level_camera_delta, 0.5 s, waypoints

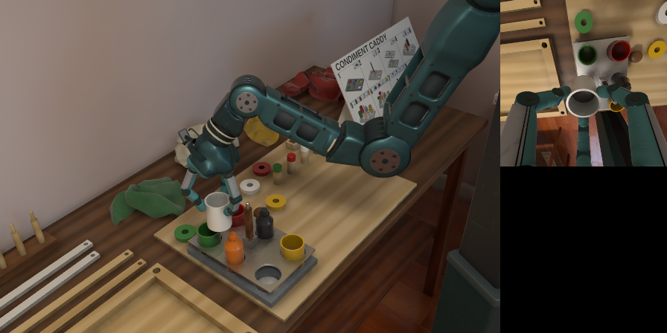R -98 687 831, -1 100 1, 98 1 21, 45, tips 0 -31 151, 27 16 152, -26 15 151. Base. Camera 887, -3 59 81, 100 5 0

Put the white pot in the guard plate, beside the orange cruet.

R583556443500492499485t500521491i474484486m525486487 B500500500
